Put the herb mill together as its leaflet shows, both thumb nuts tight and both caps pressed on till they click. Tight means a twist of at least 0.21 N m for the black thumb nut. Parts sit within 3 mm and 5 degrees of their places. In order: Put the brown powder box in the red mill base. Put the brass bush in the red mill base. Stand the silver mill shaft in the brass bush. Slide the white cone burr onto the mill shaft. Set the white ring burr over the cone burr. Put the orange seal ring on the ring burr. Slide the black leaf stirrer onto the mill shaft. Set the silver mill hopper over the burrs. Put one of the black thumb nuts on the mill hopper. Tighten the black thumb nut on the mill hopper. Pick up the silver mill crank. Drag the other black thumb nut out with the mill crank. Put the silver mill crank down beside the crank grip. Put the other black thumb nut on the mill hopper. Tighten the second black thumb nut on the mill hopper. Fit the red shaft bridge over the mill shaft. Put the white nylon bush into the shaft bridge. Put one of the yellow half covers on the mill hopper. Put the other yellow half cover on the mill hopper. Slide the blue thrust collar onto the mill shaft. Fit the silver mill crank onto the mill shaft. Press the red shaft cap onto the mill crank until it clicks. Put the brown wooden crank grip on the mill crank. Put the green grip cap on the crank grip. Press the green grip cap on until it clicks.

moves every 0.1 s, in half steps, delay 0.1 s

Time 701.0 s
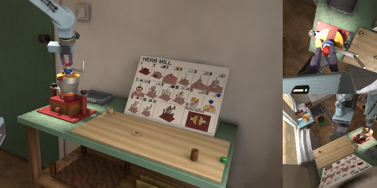C518 R426550502499594535600499507026e373462438

hold
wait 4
R503498500
R506494501
R506478501
R506460498
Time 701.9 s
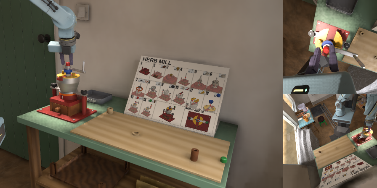C518 R427549502499594535600499507024e373462438

R521446485498504501500
R539446469498510501500e505486479
R565464453500516500500
R579492443497520500508
R590510437498522501500
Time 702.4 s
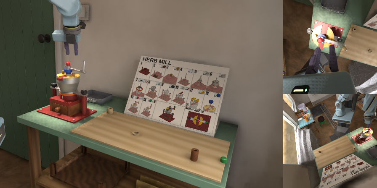C518 R435537496501594535600499500024e375458433

R589518438498520501500
R586522438497520500500
R586526438497520500500
R586528438498520501500
R586532438498520501500
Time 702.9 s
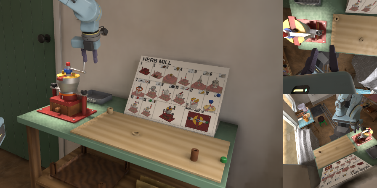C518 R460542479507595532598500480032e388460434

R584534439497520500500
R584532439499520498500
R585530441500520500500
R586532438498520501500
R586532438497520500500
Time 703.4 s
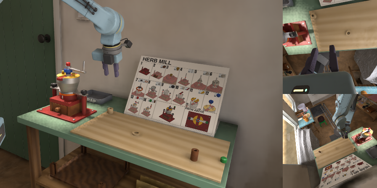C518 R483551462512595529592500462032e404467436

R583532440497520500500
R583534440498520501500e568544502
R584536439500520500500e570548498
R583538440500520500500
R583538440498520501500
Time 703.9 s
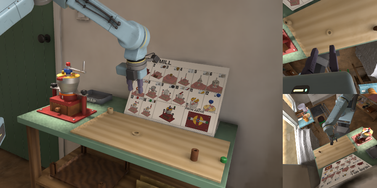C518 R507560445516596524583500445032e424478437

R581540441497520500500
R581544441499520498500
R581546441500518500500
R581548441498518501500
R578548444498518501500
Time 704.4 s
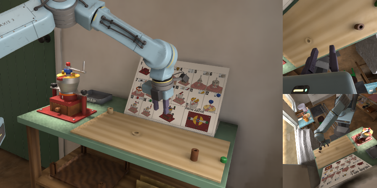C518 R529572429519596520572500430032e444494431

R577550447500518500500
R575550446500518500500
R566546452500516500500
R551536465499512498500
R535524477499508498500
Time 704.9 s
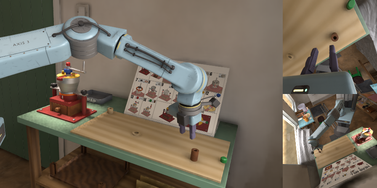C518 R548584415520597516560501420032e461515419

R517510490
hold
hold
hold
hold
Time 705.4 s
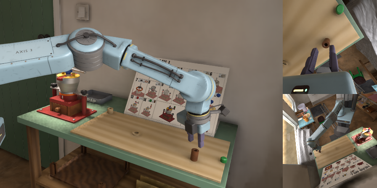C518 R554589411522597514556500417032e465520415

hold
hold
R502498499
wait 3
R501514502
R501530502
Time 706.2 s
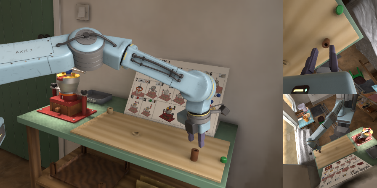C518 R554589410522597514556500417032e465520414

R501538502
R500538500
R500528503
R498518504
hold
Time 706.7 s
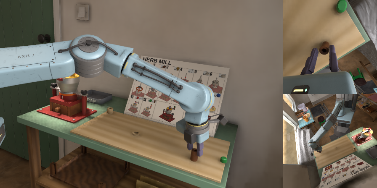C518 R555597411522597514556500417032e466525414

R498502501
hold
R500500500500500500468
hold
hold
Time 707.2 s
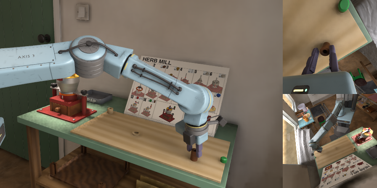C518 R554598411522597514556500417026e466525415

hold
hold
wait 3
R498480501
R494458505
R474442519500496500500e477452529
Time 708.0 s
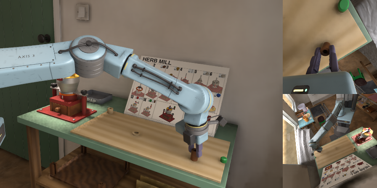C518 R554598411522597514556500417023e466524415

R453436534501490502500e461436545
R436434549501488502500
R429438552501488502500
R427442556501486502500
R423442558501486502500
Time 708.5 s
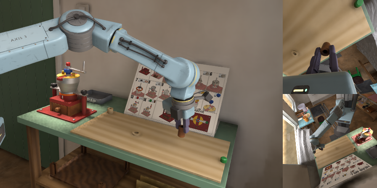C518 R541580421520596517562501422023e454506426

R422444556501486502500
R422446556501486502500
R422448556500486503500
R419450559500484503500
R420452560501484502500
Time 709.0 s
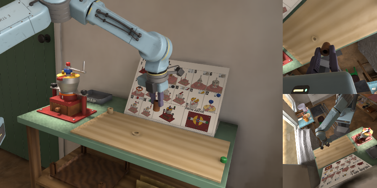C518 R520565436517596521572502431023e435487435

R420452560501486502500
R417454560501486502500
R419458559501484502500
R417458560501484502500
R417460563500484503500e426468507
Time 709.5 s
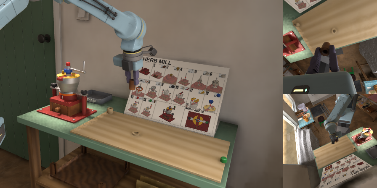C518 R498552452513596524582503442023e415473438

R416462561500484503500
R417464563501484502500
R416468561501484502500
R414470562501484502500
R414472562501484502500
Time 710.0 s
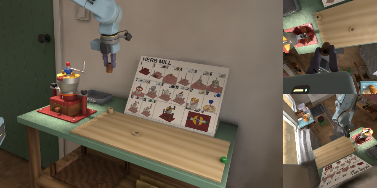C518 R475542469508596526589505456023e396465438

R416474561501484502500
R419478561501486502500
R423480558498486501500
R440486543498488501500
R461492528501492502500
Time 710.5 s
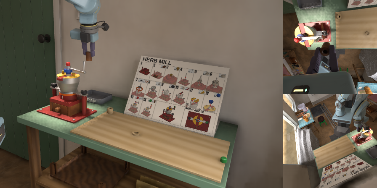C518 R452535486503596527595506469023e381461436

R481496514
hold
hold
hold
hold
R505508506499500498500
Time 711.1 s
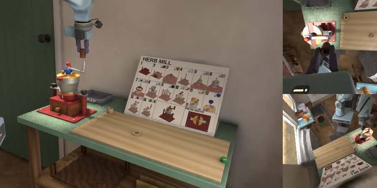C518 R446534490502596528596506472023e379460436

R508516511
R507520510
R502520503502500499500
R498528501
R498532501
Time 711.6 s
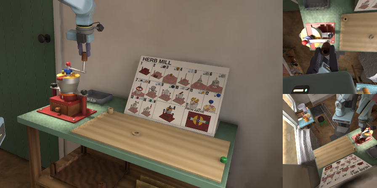C518 R448537492502596527596505472023e380462439

R498536501500498500500e498514518
R498536501e500514517
R498528501
R500518500
hold
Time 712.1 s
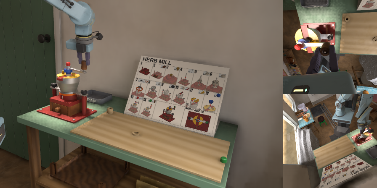C518 R447547492503596528596505473023e380465442

hold
R500500500
hold
R500500500500500500515
R500500500500500500507
hold
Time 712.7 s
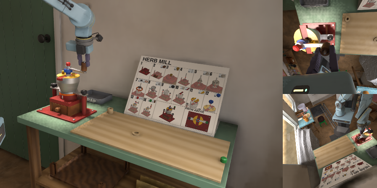C518 R447548492502596528596505473023e380466443

hold
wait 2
R503500498
R506496498
R504480499
R505464496
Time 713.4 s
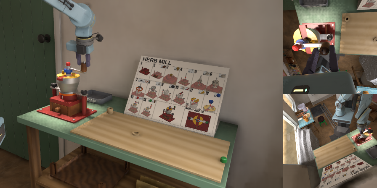C518 R448548492502596528596505473030e380466443

R521458485502504499500
R542462472502510499500
R564482459503514498500
R580504450505516496500
R589516443508518497500
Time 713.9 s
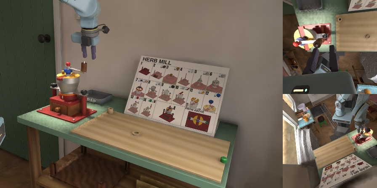C518 R456539486505596529594505467030e384463439

R588518441508518497500
R587520442505516496500
R588524444504518495500
R586526445505518494500
R585526443506518495500
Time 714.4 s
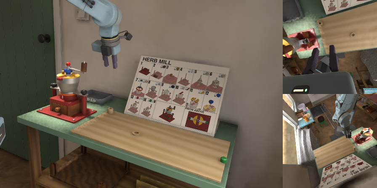C518 R481544471514594533588504452030e399466438

R585528443505518496500e563530501
R585532443504516495500e563534501
R585534446505516494500
R583534445505518494500
R582534446504518495500
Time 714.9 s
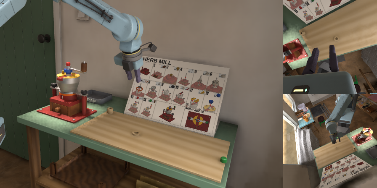C518 R502552457522591534580503440030e417474438

R582536446504516495500
R583538445505516494500
R583540445504516492500
R580542447503516493500
R580544447504516495500
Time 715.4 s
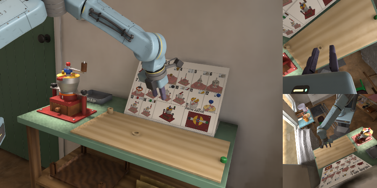C518 R527563440533588533568502427030e436486433

R582546446504516495500
R580548447503516493500
R578548451503516493500e556570475
R580548450503516493500
R578552448503516493500
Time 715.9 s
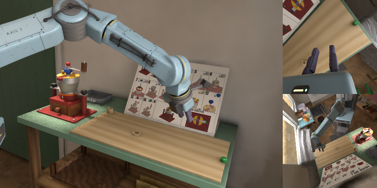C518 R549576425542586530556501417030e453503426

R575552450503516493500
R572552453503514493500
R566548458501512494500
R551536468501510494500
R533524481501508494500
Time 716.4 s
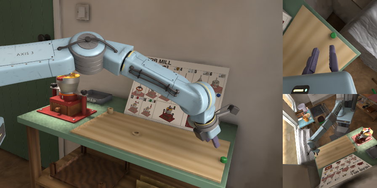C518 R569590411550583525544500410030e467525412

R516510491500504497500
hold
R500500503
hold
hold
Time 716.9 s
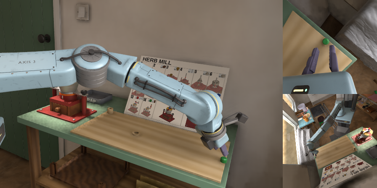C518 R574593408552582523540500408030e469530408

R500500500
R507506503
R517516507
R523528508
R520536508
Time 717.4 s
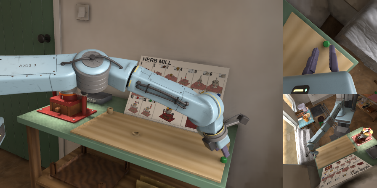C518 R576596410552582523540500409030e470534406

R513534508
R505524506
R501512504
R500506503
hold
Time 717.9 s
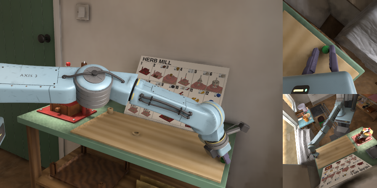C518 R578602411553582523540500409030e472543401

hold
R500498500500500500470
hold
R500500500
hold
hold
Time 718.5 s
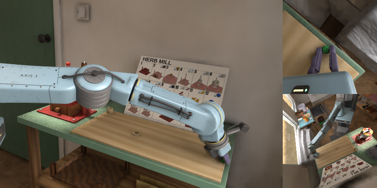C518 R578602411553582523540500409020e472543401

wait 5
R500502500
hold
hold
R497482500
R492462503500498500500
R477446516500492500500
R460444527500486500500e475424558
